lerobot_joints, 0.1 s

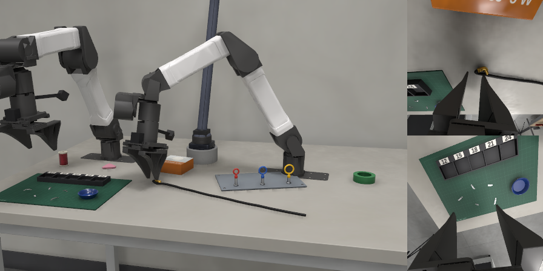R joints 0 28 68 86 89 1, 399 -297 127, -5 2 -100, 2 100 2, 75. L joints 62 30 88 54 102 48, 252 -57 23, 25 -3 -97, 22 97 2, 26. Camera 1313 450 403, -92 -31 -22, -32 95 -1
{"right_j1.pos": -0.1, "right_j2.pos": 28.2, "right_j3.pos": 68.4, "right_j4.pos": 86.2, "right_j5.pos": 89.0, "right_j6.pos": 0.8, "right_grip.pos": 100, "left_j1.pos": 62.1, "left_j2.pos": 30.3, "left_j3.pos": 87.5, "left_j4.pos": 53.5, "left_j5.pos": 101.8, "left_j6.pos": 48.1, "left_grip.pos": 35}

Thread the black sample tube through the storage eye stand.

{"right_j1.pos": -0.1, "right_j2.pos": 28.2, "right_j3.pos": 68.4, "right_j4.pos": 86.2, "right_j5.pos": 89.0, "right_j6.pos": 0.8, "right_grip.pos": 100, "left_j1.pos": 62.2, "left_j2.pos": 30.3, "left_j3.pos": 88.0, "left_j4.pos": 53.1, "left_j5.pos": 101.8, "left_j6.pos": 48.2, "left_grip.pos": 35}
